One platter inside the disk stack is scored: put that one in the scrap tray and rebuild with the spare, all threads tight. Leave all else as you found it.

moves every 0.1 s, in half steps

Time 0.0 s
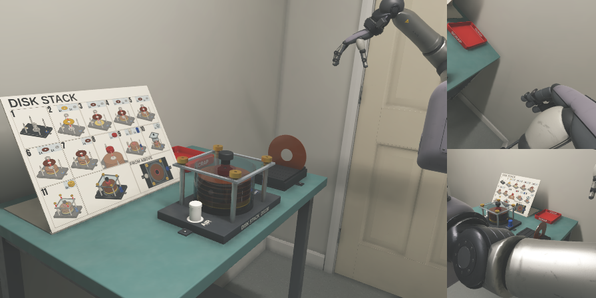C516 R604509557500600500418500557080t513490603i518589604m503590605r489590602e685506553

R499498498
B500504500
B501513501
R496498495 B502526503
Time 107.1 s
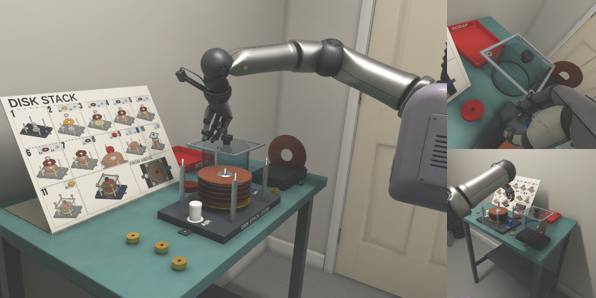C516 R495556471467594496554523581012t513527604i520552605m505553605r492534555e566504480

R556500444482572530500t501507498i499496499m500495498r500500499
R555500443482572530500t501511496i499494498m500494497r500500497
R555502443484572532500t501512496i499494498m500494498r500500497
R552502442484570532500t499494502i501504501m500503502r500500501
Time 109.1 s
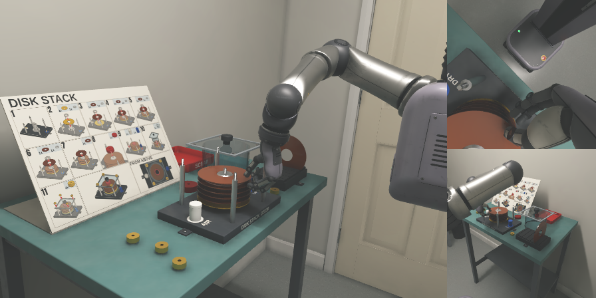C516 R520572443440564547551577461011t512527604i520552605m505552605r492534555e572504488

R494498502
R492498506
R492498506
R492498506
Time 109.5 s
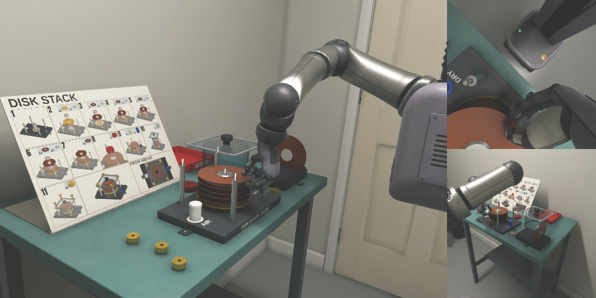C516 R519572445440564547551577461012t512527604i520552605m505552605r492534555e572504488

R492498506
R492498506
R494500505
R496500501
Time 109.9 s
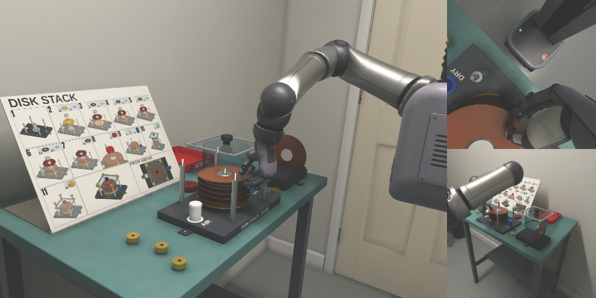C516 R517572446440564547551577461012t512527604i520552605m505552605r492534555e572504488

hold
hold
hold
Rt500503500i500497500m500495500
Rt500504500i500496500
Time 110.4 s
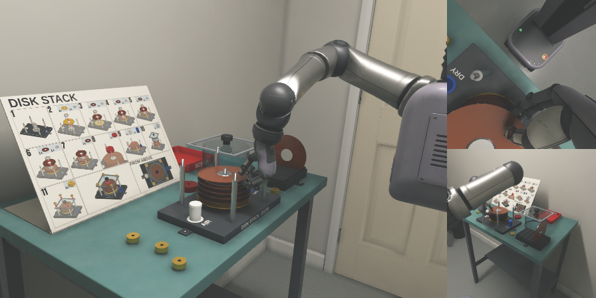C516 R517572446440564547551577461009t512528604i520551605m505550606r492534555e572504488

Ri500495500m500494499
Rt500504500i500495500m500494499
Rt500504500i500495500m500495500
Rt500501500i500495500m501500500
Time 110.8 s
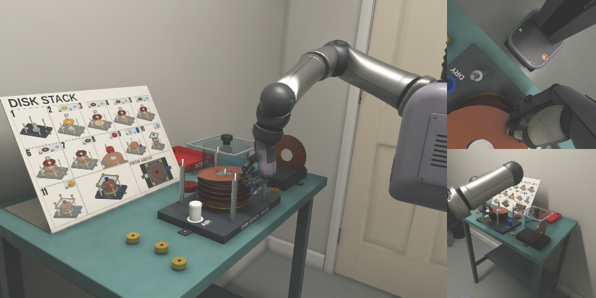C516 R517572446439564547551577461001t513531605i520546606m505545606r492534555e572504488

Rt500503499i499499499m500498499
Rt501510496i498496498m499495497r500500499
Rt502517493i498494497m499492496r500500497
Rt502518493i498493497m499491495
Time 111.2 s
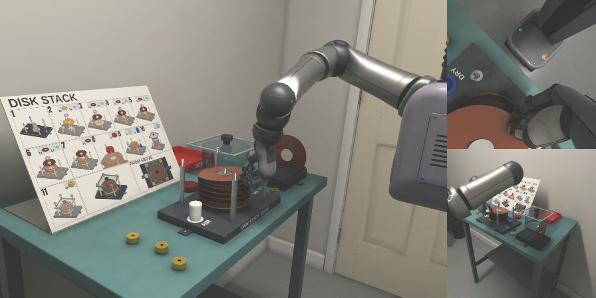C516 R517572446439564547551577461000t513534604i520545605m505545605r492534553e572504488

Ri498492496
R500498500t502515494m499491495r500500498
R500500500501500502500r500500498
R500500500509500513500i499492497r500500498
R502502496519500523500
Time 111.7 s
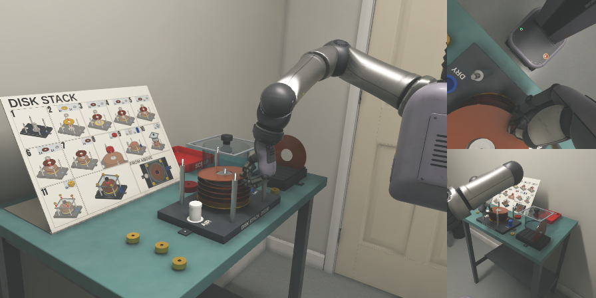C516 R517572446438562548549578462000t512534604i519545605m504544605r492534551e572504488

R502500496525500531500r500500498
R504500495528500534500
R502500496528500534500
R502502496529500536500r500501498
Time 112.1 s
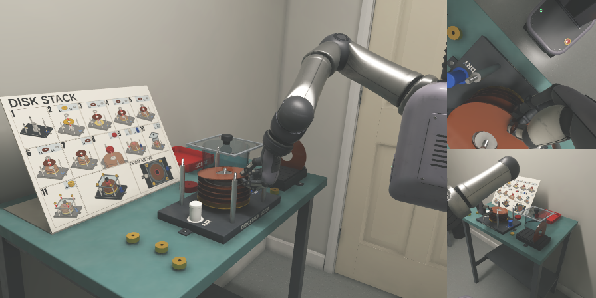C516 R517572446428540556532592476000t512534604i519544605m504544605r492534549e570500483

R502502496527500537500
R503500498527500537500
R503500498528500534500
R502498499528500534500r500501500
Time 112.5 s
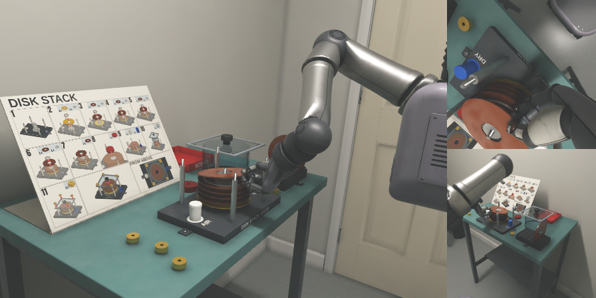C516 R517571446422513561510599492000t513534604i519544605m504543604r492535547e565499476

R500496497525500531500
R500494497521500529500
R500492497518500524500t501516493m500494497
R502490499514500519500
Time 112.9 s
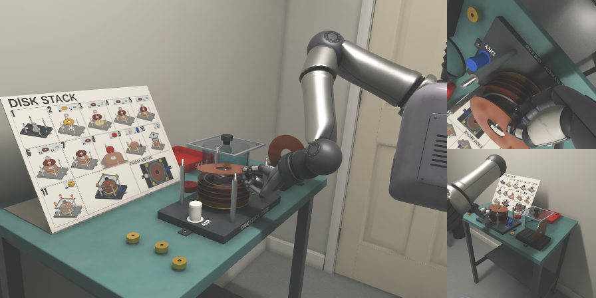C516 R517569446422490561492599506000t513533604i519544604m504542604r492536547e561500469

R500488497512500513500
R500486500509500508500
R500486500
R500490500
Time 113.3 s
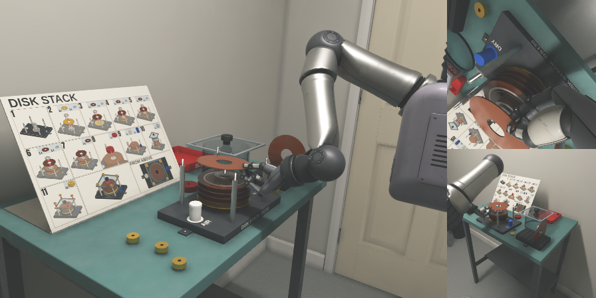C516 R517567446422481560485598512000t513533604i519544604m505542604r492536547e560500466

R502494499
hold
hold
R500498500501500502500
hold
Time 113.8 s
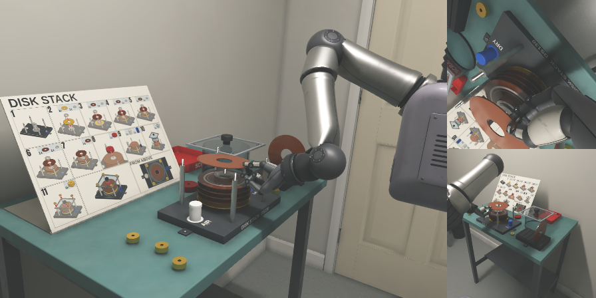C516 R517566446422481560485598512000t513533604i519544604m505542604r492536547e560499466

hold
R500482497t500517493i499494498m500495498
R500462497
R500432500
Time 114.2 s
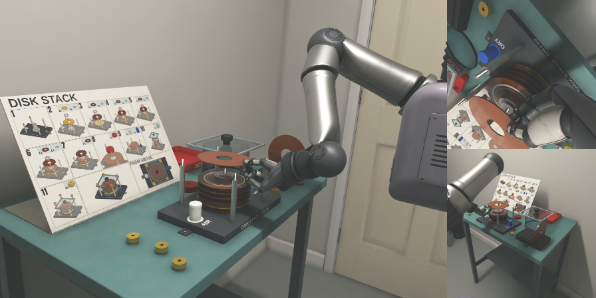C516 R517564446422481560485598512000t512533604i520543605m505543604r492536547e561498467

R501408502500500497500
R506388508503498488500
R512386516508496474500
R518416531515494459500
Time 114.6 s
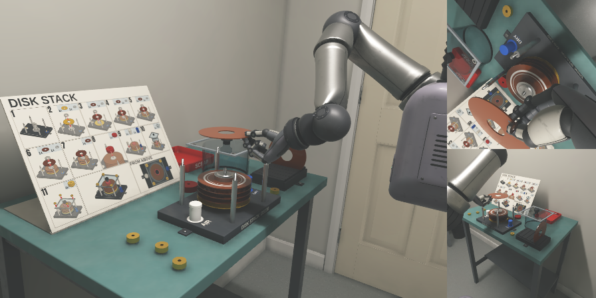C516 R518546447421485559492599514000t512533604i520543605m505543604r492536547e571487473

R522454541518492447500
R524482547521490437500
R523492548522490435500
R523494548522490435500
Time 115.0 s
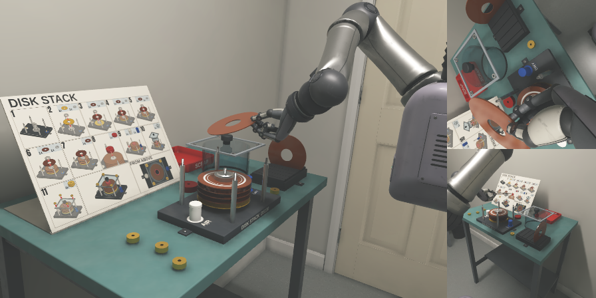C516 R522541455416508554525593526000t512533604i520543605m505543604r492536547e582482480

R523494548522490435500
R523494548520490433500
R523494548522490432500
R521494546523490433500
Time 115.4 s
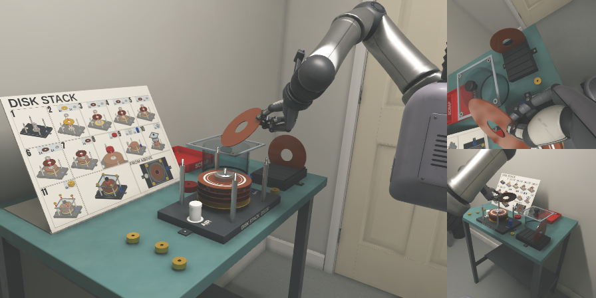C516 R526541464422535552558572539000t512533604i520543605m505543604r492536547e587481483

R521494546523490433500
R520496545522490435500e504482482
R520496545522490435500e504468462
R520496545522490435500e502460449
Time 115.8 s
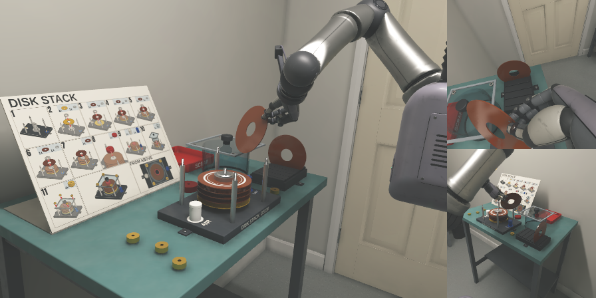C516 R530541473437556554577537551000t512534604i520543605m505543604r492536547e588479480

R520496545522490435500e497466448
R520496545520490433500e490472445
R519498546520490433500e485482452
R519498546523490433500e479484448
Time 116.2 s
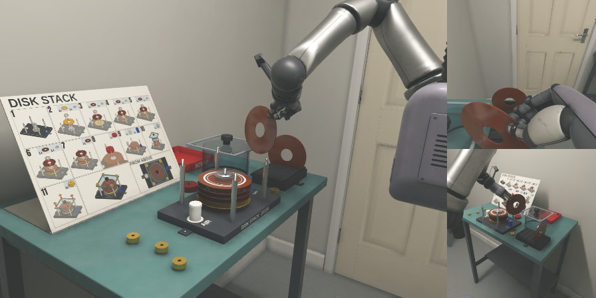C516 R535541481460570559581497558000t512534604i520544605m505543605r492536547e587473471

R519498546523490433500e476492453
R519498543522490435500e473492446
R519500543522490435500e472500451
R520510545522490435500e464504444
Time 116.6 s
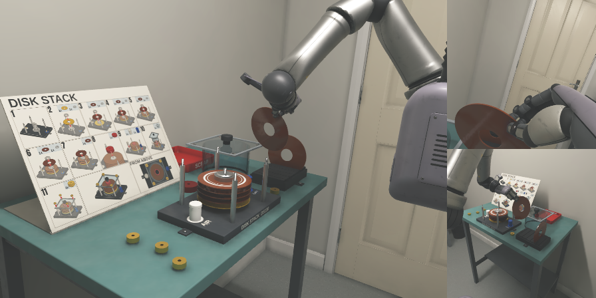C516 R539542490486573567568458560000t512534604i520544605m505543605r492536547e582472462

R519524543521490437500e455518456
R512558531516494454500
R506588515508496474500
R504590505
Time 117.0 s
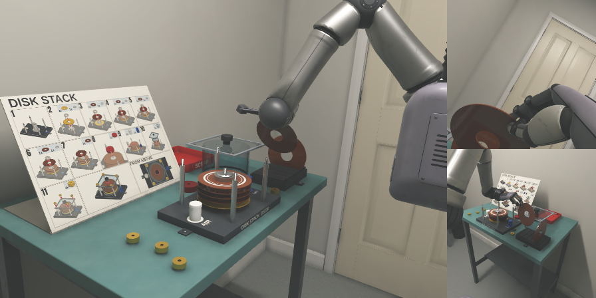C516 R542550496504567574549434557000t512534604i520544605m505544605r492536547e573478457

R503568500
R502534499500500500500
hold
R500502497
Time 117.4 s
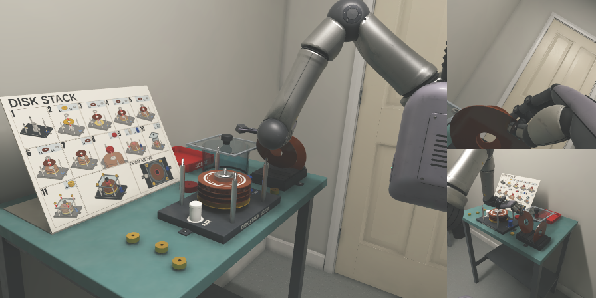C516 R542559497505567574548433557000t512534604i520544605m505544605r492536547e567483458

hold
hold
R497506500503500500500
R496512501504502499500
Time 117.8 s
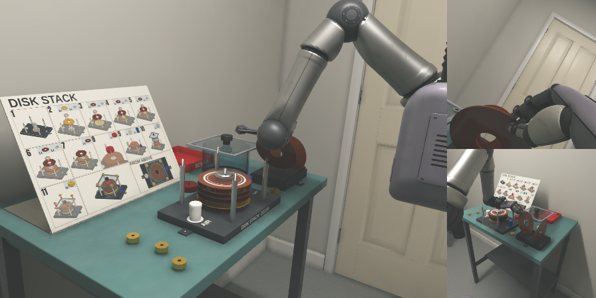C516 R542560497505566575548433557000t512534604i520544605m505544605r492536547e567484458

R496516501
R497514502
R500510503
R501508502
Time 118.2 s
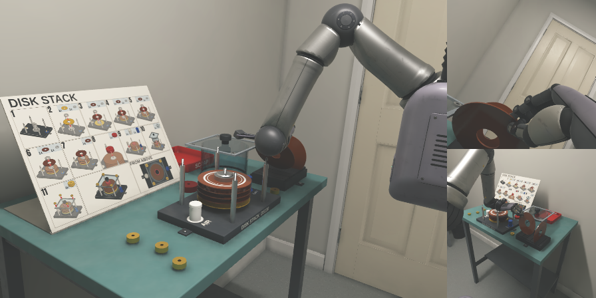C516 R541562497506566575548432555000t512534604i520544605m505544605r492536547e565487458

R503506500
R502506499
R503504500m500492496
R501504502
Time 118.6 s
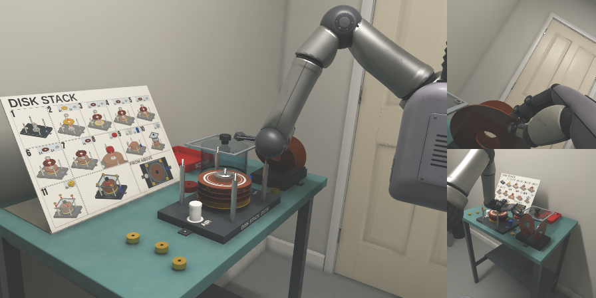C516 R542563497506566575548432555000t512534604i520544605m506544605r492536547e564487458

hold
hold
R510496510490500507500
R517490520481500511500
R524486529473500517500
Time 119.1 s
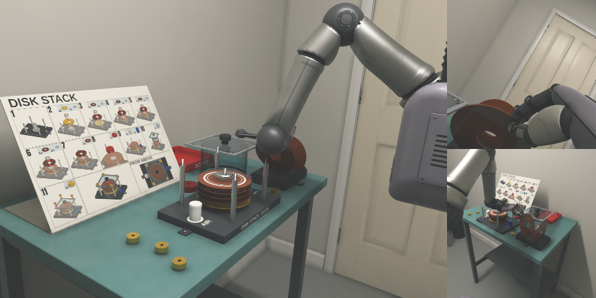C516 R543563499504569572550436558000t512535604i520544605m507544605r492536547e567485460

R524486532471500518500t502515493
R525488534470500520500
R522492533470500520500
R521496532470500520500
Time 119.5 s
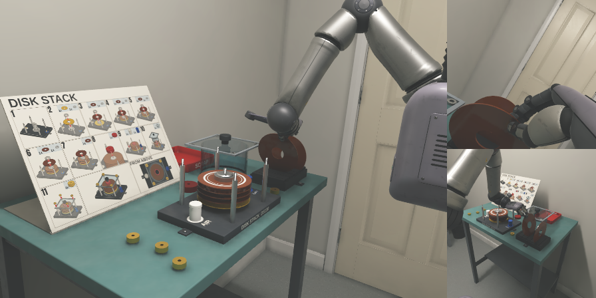C516 R547561504495581559557454568000t512535603i520544605m507544605r492536547e579477469

R520502530473500517500
R517508527476500515500m498491495
R515512524479500513500
R509516516485500511500
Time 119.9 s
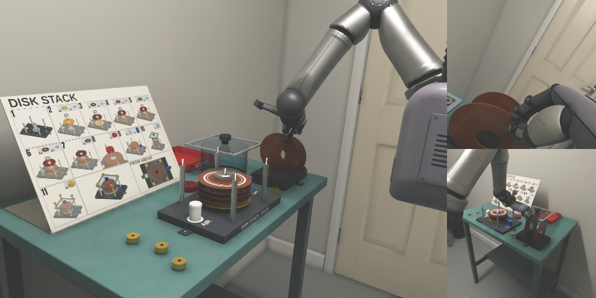C516 R550562509487588545560471574000t512535603i520544605m507544605r492536547e589475476

R507516510492500506500
R504514502497500502500
R502510499
R500506497
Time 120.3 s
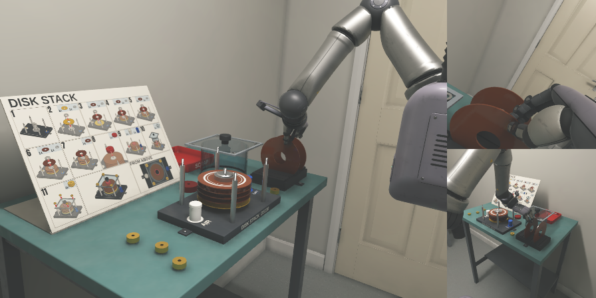C516 R550565510484590542561476575000t512535603i520544605m507544605r492536547e591476479

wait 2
Rt502511496i499495498m498493496
Rt501504499i500498499m499498499
Rt500499500i500501500m500501500
Rt500498500i500502500m501502500
R499500498t500497500i500503500m501503500
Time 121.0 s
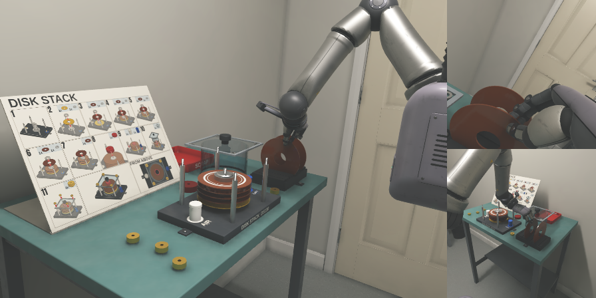C516 R550566510484589542561476575000t512533604i520546605m506546605r492536547e590476479

Rt500496500i500504500m501504500
Rt500493500i500507500m500508500r500499504
Rt500495501m499506500r500498505
Rr500498506
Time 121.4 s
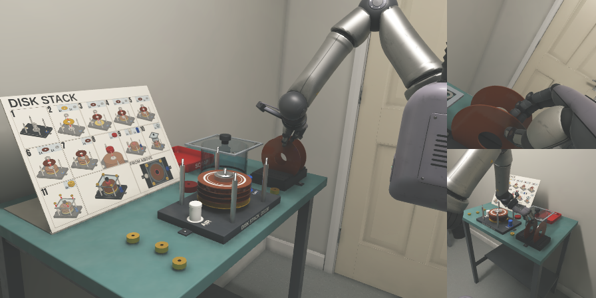C516 R550566510484589542561476575012t512527604i520552605m507552605r492535550e590476479

Rt500498501r500499504
R500496497r500500503
R501490494r500500502
R503480490
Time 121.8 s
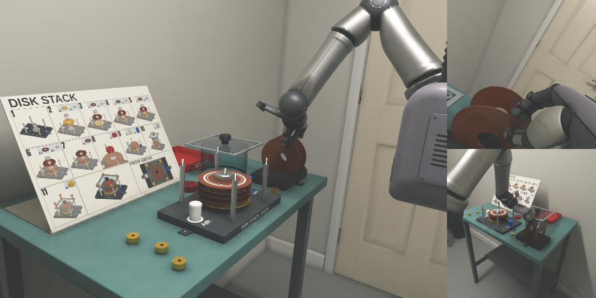C516 R550565510484589542561476575015t512525605i520553605m506553605r492534555e591476479

R505468484
R508458477
R508458477
R507466482
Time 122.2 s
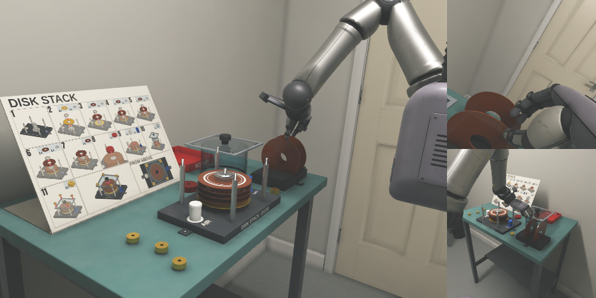C516 R552558507484589542561476575015t512525605i520553605m506553605r492534555e595472477

R503480490
hold
hold
hold
hold
